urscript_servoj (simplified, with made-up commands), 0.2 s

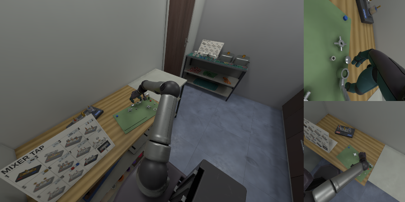R joints 66 63 40 67 -2 43 -104, 573 -389 72, 19 -30 -93, 67 73 -11, 53, tips 16 13 125, 23 80 125, 7 80 125, -10 40 66, -22 39 60. Torso joints 685. Base. Camera -5 87 756, 46 -56 -68, -77 -64 0
servoj([1.1563, 1.0943, 0.6935, 1.1692, -0.0321, 0.7428, -1.8153])
rq_move(115)
set_thumb([0.016, 0.013, 0.125])
set_index([0.023, 0.080, 0.125])
set_middle([0.007, 0.080, 0.125])
set_ring([-0.010, 0.040, 0.066])
set_little([-0.022, 0.039, 0.060])
set_torso([0.685])
set_base([0.000, 0.000, 0.0000])

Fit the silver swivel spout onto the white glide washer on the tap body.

servoj([1.1633, 1.1033, 0.6963, 1.1666, -0.0348, 0.7436, -1.8320])
rq_move(114)
set_index([0.023, 0.081, 0.125])
set_middle([0.007, 0.081, 0.125])
set_ring([-0.010, 0.040, 0.065])
set_little([-0.021, 0.039, 0.060])
set_base([0.000, 0.000, 0.0001])
